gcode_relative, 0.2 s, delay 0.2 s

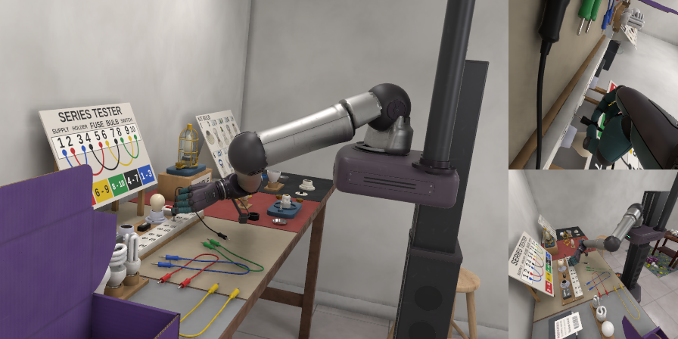R 617 -38 65, 93 -1 -36, 1 100 0, 1, tips 18 34 107, 18 57 109, 6 45 63, -10 43 56, -22 41 51. Base. Camera 14 1291 506, 26 -94 -21, -95 -29 9

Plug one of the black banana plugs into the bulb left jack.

G91 G1 X-1.3 Y1.1 Z-4.8 A0.0 B0.1 C0.5 S0.0
M100 (index) 1.2 -1.8 -1.7
